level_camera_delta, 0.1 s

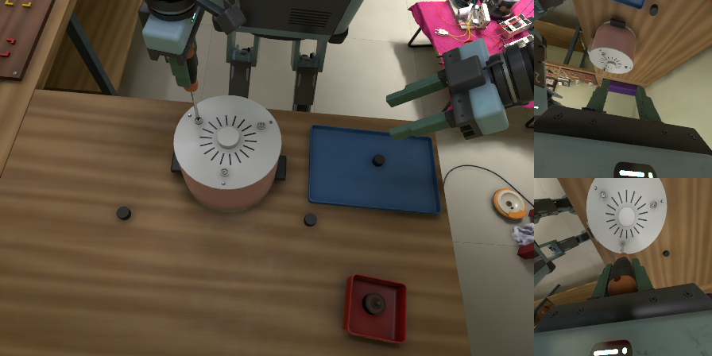R -97 446 378, 0 100 -1, -19 -1 -98, 33. L 217 406 279, -71 71 4, -6 -1 -100, 46. Base. Camera 730, 6 92 40, 100 -7 0

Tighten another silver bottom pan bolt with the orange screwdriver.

R500503501501554500467 L500500500500500500500 B500500500
